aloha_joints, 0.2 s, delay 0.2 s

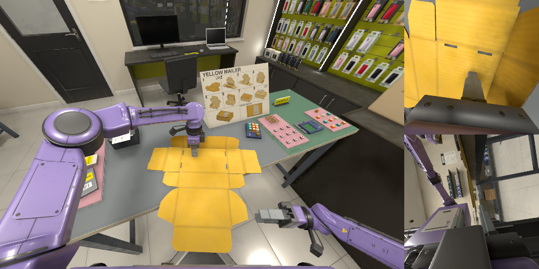R joints 84 105 48 128 11 -74 -22, 249 -203 5, 3 100 1, -1 1 -100, 35. L joints 110 12 59 77 -26 -93 -12, 506 33 15, -20 0 -98, 98 -4 -20, 0. Torso joints 676. Base. Head 0 46. Camera 128 0 534, 70 0 -72, 0 -100 0
[1.921, 0.207, 1.038, 1.346, -0.453, -1.623, -0.204, 0.00, 1.474, 1.831, 0.831, 2.228, 0.198, -1.292, -0.378, 0.37, 0.676, 0.000, 0.000, 0.000, -0.002, 0.801]

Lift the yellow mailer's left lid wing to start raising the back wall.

[1.904, 0.203, 1.032, 1.336, -0.460, -1.615, -0.211, 0.00, 1.484, 1.793, 0.809, 2.247, 0.189, -1.220, -0.421, 0.37, 0.675, 0.000, 0.000, 0.000, -0.002, 0.801]
